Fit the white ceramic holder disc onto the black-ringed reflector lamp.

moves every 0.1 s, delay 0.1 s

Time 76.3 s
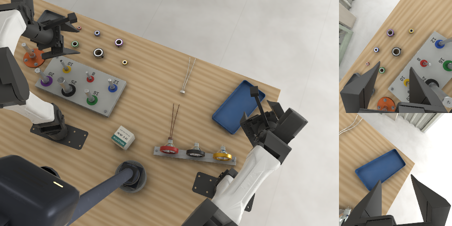C570 R571716335515582556583459538075 L424717395537590523500525403075

hold
R493498503501494500500
R482496508504484499500
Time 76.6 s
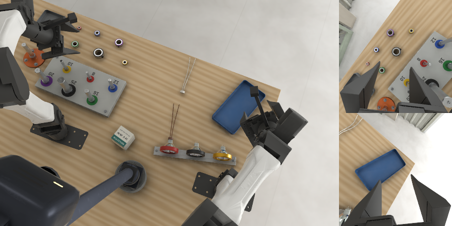C570 R571716335515581556583459538075 L424717395537590523500525403075

R470495514505473496500
R461496518505466492492
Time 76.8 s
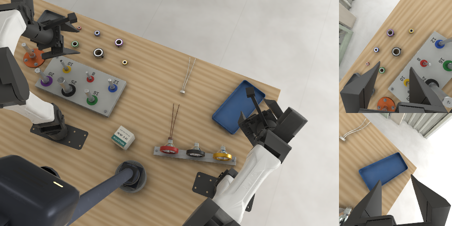C570 R568716336510580559579458545075 L424717395537590523500525403075

R455498520502463487500
R454500521500464483490
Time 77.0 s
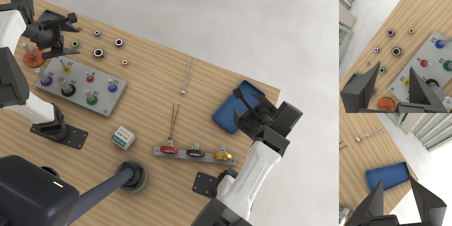C570 R561715339500578562565453560067 L424717395537590523500525403075

R455502522497466480500
R457505522494468477490
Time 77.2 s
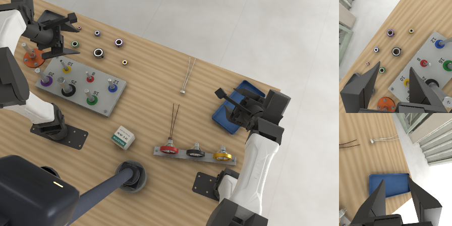C570 R549715344491579560535446576057 L424717395537590523500525403075

R459507521491469475500
R462511518489471475490
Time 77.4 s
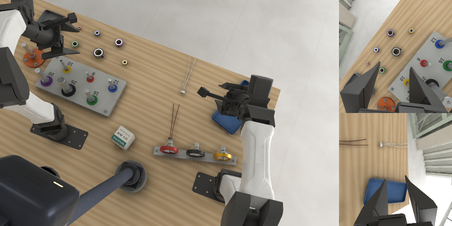C570 R540716348492584554508447584047 L424717395537590523500525403075

R464513515487472476500
R466516514485472476494
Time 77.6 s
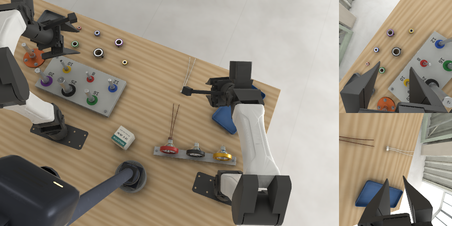C570 R533719352497589546482455587037 L424717395537590523500525403075

R470516512484472476500
R473517511482471477500
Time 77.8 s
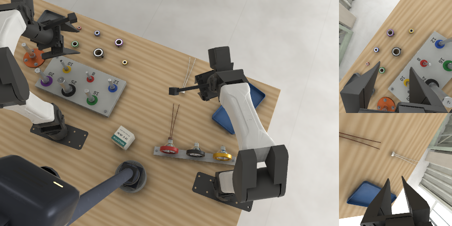C570 R527721355504593536458469585031 L424717395537590523500525403075

R476517508483471480500
R478518507484471483500
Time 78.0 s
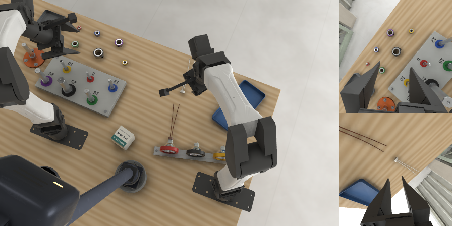C570 R522724357512596526439487578031 L424717395537590523500525403075

R482517504485474486500
R486516504487476488500
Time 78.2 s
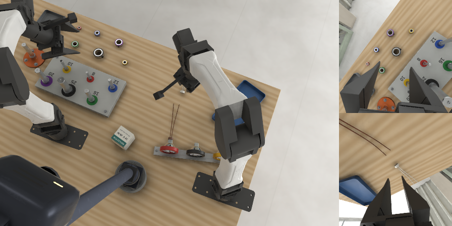C570 R518728358518597518424502565031 L424717395537590523500525403075

R490514503490479491500
R492512503492482493500
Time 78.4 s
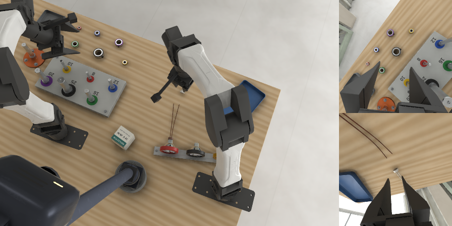C570 R515730359523596513415513551031 L424717395537590523500525403075

R494509503494487495500
R496507503496490497500
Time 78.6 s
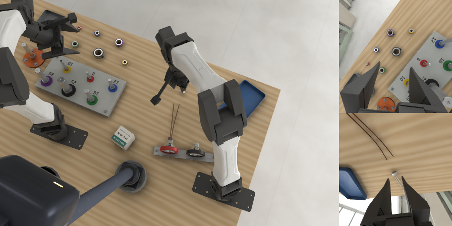C570 R514733359525596511411519541031 L424717395537590523500525403075

R498504502498494498500
R500502500
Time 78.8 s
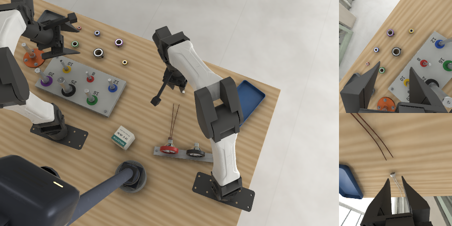C570 R513734360526596510409521535031 L424717395537590523500525403075

hold
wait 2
R504505502499498498500
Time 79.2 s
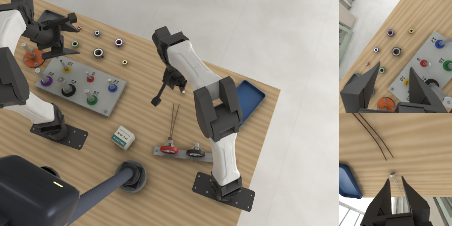C570 R513734360526596511408521534031 L424717395537590523500525403075

R508508503499497497500
R509513503499496496500
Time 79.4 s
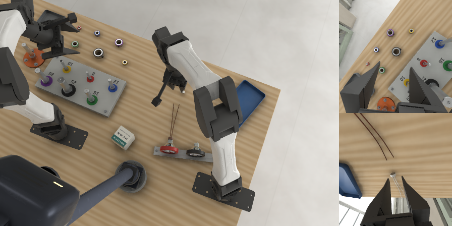C570 R514734360527596510408522534031 L424717395537590523500525403075

R511515504499496495500
R511517504499497495500
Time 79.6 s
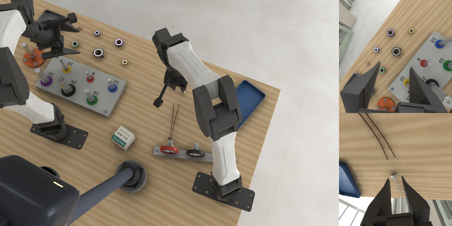C570 R516737361529595511408525530031 L424717395537590523500525403075

R509516502499497496500
R506514501
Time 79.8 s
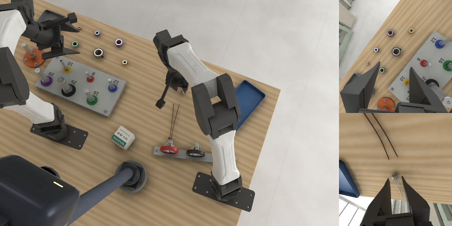C570 R518740361532594511408528529031 L424717395537590523500525403075

R504512501
R504509500
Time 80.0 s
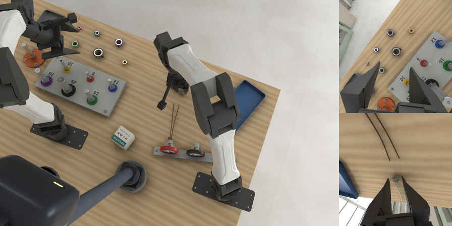C570 R518741361532594511408528527031 L424717395537590523500525403075

R503507499
R503507499
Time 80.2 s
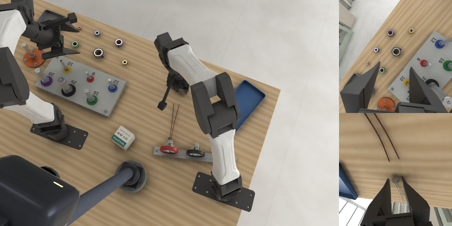C570 R518742362532594512408528527031 L424717395537590523500525403075

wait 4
R504507499499500499469
hold
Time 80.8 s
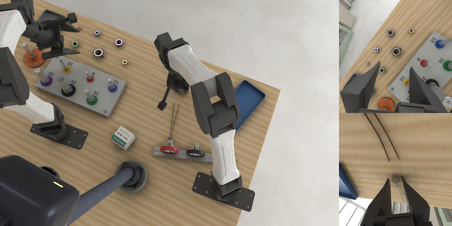C570 R518742362532594512408528527029 L424717395537590523500525403075

hold
hold
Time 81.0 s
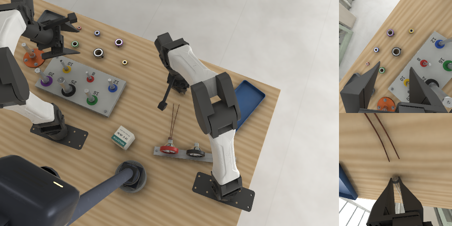C570 R518743362532594512408528527016 L424717395537590523500525403075

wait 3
R506497491497499500500
R510489481495497502500
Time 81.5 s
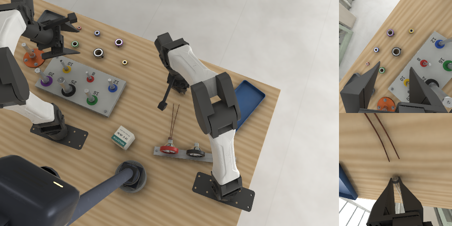C570 R518743362532594512408528527016 L424717395537590523500525403075

R512485468494496504500
R513484458495495505500
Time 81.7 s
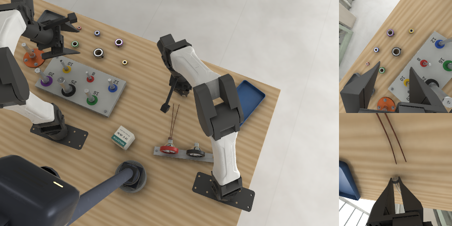C570 R521741357530595508407528524016 L424717395537590523500525403075

R513485452495495505500
R513489452495496505500
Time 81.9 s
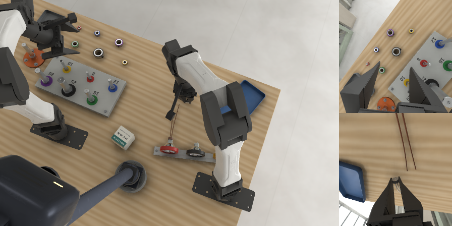C570 R523738348527596506405525519016 L424717395537590523500525403075

R511493455495497504500
R510496458495497503500
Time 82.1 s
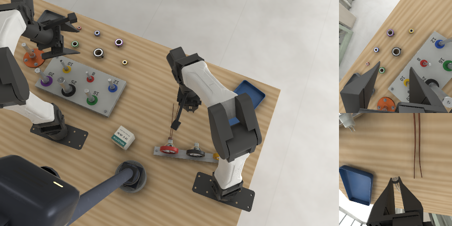C570 R526736338524597503404523516016 L424717395537590523500525403075

R509497462495497503500
R508497466495497503500
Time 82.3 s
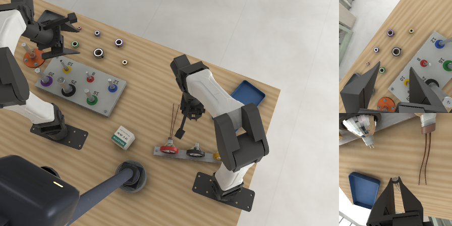C570 R527735331522598501403521513016 L424717395537590523500525403075

R504498472496497503500
R503499477496497503500
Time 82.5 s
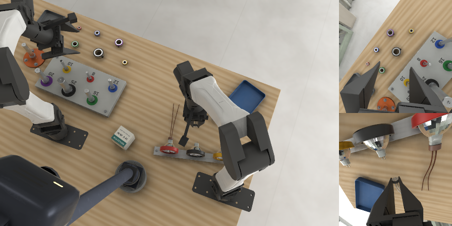C570 R529735325520598498403520511016 L424717395537590523500525403075

R501499482
R500500487497498501500
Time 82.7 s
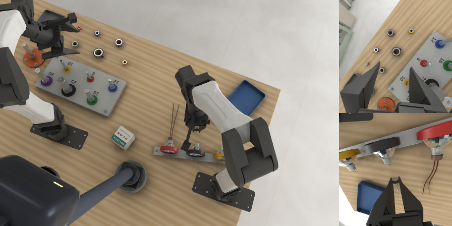C570 R529735321518598496402518509016 L424717395537590523500525403075

R500500492
hold
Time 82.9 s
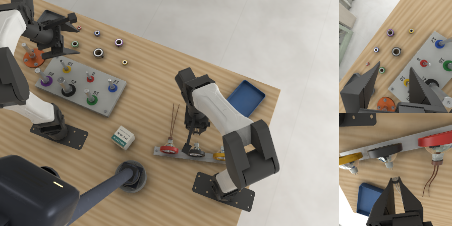C570 R529735319518598495402518508016 L424717395537590523500525403075

R499499497
R499499497
hold
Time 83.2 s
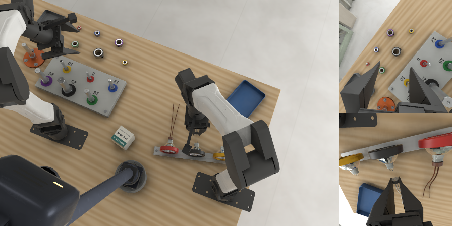C570 R529735319518598495402518507016 L424717395537590523500525403075

hold
R499498494499500501500
R499498491498500501500
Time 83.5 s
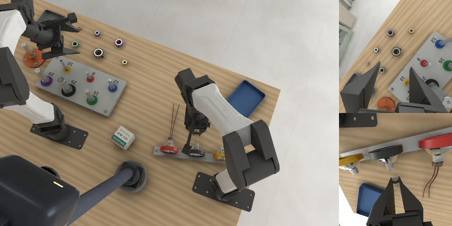C570 R529735319518598495402518507016 L424717395537590523500525403075

R500498490498501501500
R500498490497501500500
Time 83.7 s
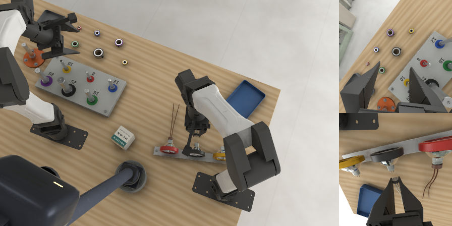C570 R529735317517598494402518507016 L424717395537590523500525403075

R499498490
R499498491498501500500
